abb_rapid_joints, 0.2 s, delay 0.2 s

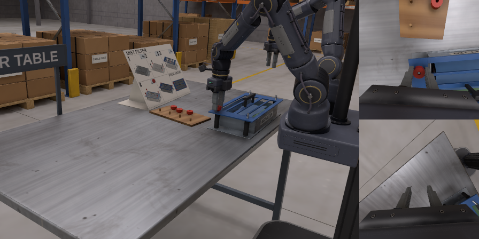R joints 10 10 -15 98 -17 65 -73, 390 -414 193, 0 0 -100, -82 57 0, 39. L joints 11 25 19 114 -37 50 -157, 405 199 96, 0 0 -100, -18 -98 0, 27. Torso joints 540. Base. Camera -144 1409 491, 49 -81 -33, -85 -53 5
T_ROB_R: MoveAbsJ [9.9,10.4,-14.9,97.8,-17.5,64.7,-73.0], vmax, fine, tool0;
T_ROB_R: g_MoveTo 38.7;
T_ROB_L: MoveAbsJ [11.1,25.4,19.4,114.5,-37.5,50.5,-157.3], vmax, fine, tool0;
T_ROB_L: g_MoveTo 27.2;
Set_torso [540.1];
Set_base [0.0,0.0,0.0];

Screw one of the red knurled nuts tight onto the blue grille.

T_ROB_L: MoveAbsJ [11.0,25.4,19.4,114.4,-37.4,50.6,-157.2], vmax, fine, tool0;
T_ROB_L: g_MoveTo 42.2;
Set_base [-0.1,0.0,0.0];
